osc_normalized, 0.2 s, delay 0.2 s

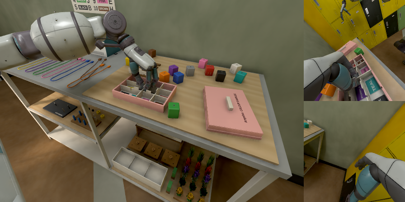R 635 -538 248, 0 0 -100, 100 0 0, 119, tips 21 -14 152, 30 130 154, 6 130 155. L 609 398 56, 2 -5 -100, -26 96 -6, 0, tips 21 -48 153, 29 -66 154, 6 -67 154. Base. Head 40 39. Camera 247 55 378, 59 50 -63, 64 -77 0

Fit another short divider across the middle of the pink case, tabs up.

[0.000, 0.000, 0.000, 0.000, 0.000, 0.000, -1.00, 0.000, 0.000, 0.000, 0.000, 0.000, 0.000, 0.000, 0.000, 0.000, -0.003, 0.003, -0.008, 0.000, 0.000, 0.000, 1.00, 0.000, 0.032, 0.006, 0.001, -0.028, 0.008, -0.001, -0.013, 0.006, 0.000, 0.000, 0.000, 0.000, 0.000]
